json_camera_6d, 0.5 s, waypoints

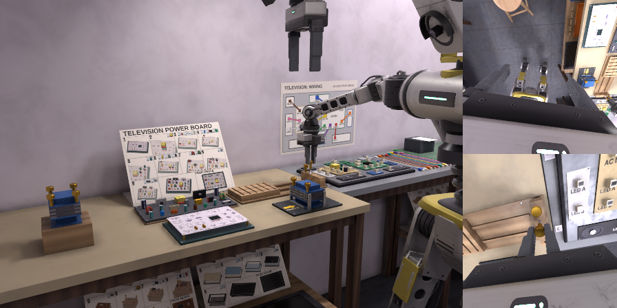R 335 30 1633, 3 98 22, 89 -12 45, 19. L 152 -186 813, 2 98 22, -19 -21 96, 110. Base. Camera 489, -2 -98 -22
{"right": {"position": [0.335, 0.030, 1.633], "rotation": [-0.465, -0.181, 0.867, 0.885, -0.124, 0.449], "gripper": 0.019}, "left": {"position": [0.152, -0.186, 0.813], "rotation": [-0.982, 0.059, -0.178, -0.186, -0.209, 0.960], "gripper": 0.110}, "base": [0.000, 0.000, 0.000]}

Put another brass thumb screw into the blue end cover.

{"right": {"position": [0.330, -0.028, 1.554], "rotation": [-0.710, -0.140, 0.690, 0.704, -0.172, 0.690], "gripper": 0.010}, "left": {"position": [0.152, -0.186, 0.812], "rotation": [-0.982, 0.060, -0.178, -0.187, -0.209, 0.960], "gripper": 0.110}, "base": [-0.001, 0.000, 0.000]}
